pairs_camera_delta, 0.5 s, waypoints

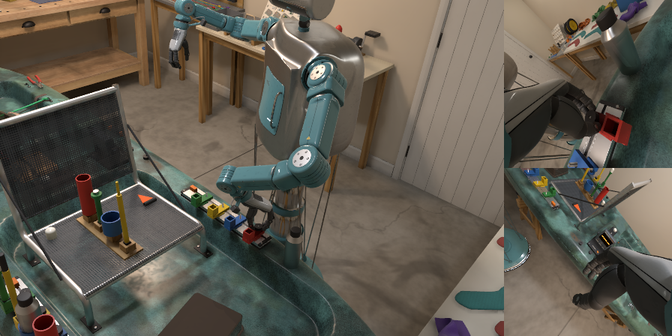R -296 -451 2006, 11 66 75, -55 67 -51, 44, tips 15 17 125, 23 76 125, 7 76 126. L 24 194 1576, -6 83 56, -96 10 -26, 23, tips 15 -25 124, 24 -62 125, 7 -65 126. Base. Camera 1066, 6 -83 -55

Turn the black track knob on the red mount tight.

R: position x=+0 y=+0 z=+0 grip=-1 thumb thumb_x=+0 thumb_y=+0 thumb_z=+0 index index_x=+0 index_y=+0 index_z=+0 middle middle_x=+0 middle_y=+0 middle_z=+0 | L: position x=-1 y=+0 z=+2 rotation rx=+3.4 ry=-50.5 rz=-34.0 grip=+7 thumb thumb_x=+0 thumb_y=+4 thumb_z=+0 index index_x=-1 index_y=-5 index_z=+0 middle middle_x=+0 middle_y=-4 middle_z=+0 | base forward=+0 left=+0 turn_left=+0.0
